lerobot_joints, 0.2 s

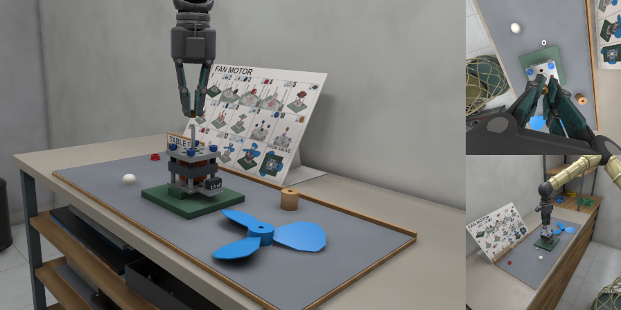R joints 137 34 47 105 -56 -71 8, 713 -152 207, 1 1 -100, 68 -73 0, 11. Torso joints 518. Camera 52 -647 326, 83 50 -26, 52 -85 3
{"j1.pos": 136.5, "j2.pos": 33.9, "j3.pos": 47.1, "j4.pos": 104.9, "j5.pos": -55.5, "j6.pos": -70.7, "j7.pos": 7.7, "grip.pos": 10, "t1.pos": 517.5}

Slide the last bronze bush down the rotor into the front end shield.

{"j1.pos": 136.6, "j2.pos": 34.1, "j3.pos": 46.9, "j4.pos": 105.1, "j5.pos": -55.6, "j6.pos": -70.9, "j7.pos": 7.6, "grip.pos": 7, "t1.pos": 517.1}
